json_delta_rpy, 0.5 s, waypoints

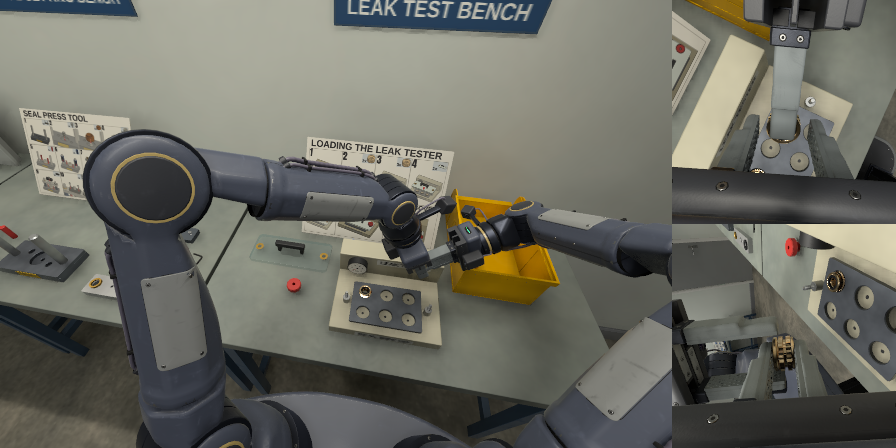R 433 -114 189, -30 85 -43, 14 -41 -90, 18. L 427 -102 198, 16 -39 -90, -94 -34 -2, 44. Base. Camera 52 12 702, 67 12 -74, 17 -99 0

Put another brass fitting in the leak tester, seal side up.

{"right": {"position": {"x": -0.2, "y": 0.1, "z": 0.3}, "grip": 0.00}, "left": {"position": {"x": 1.3, "y": -1.0, "z": -2.6}, "grip": 0.03}}
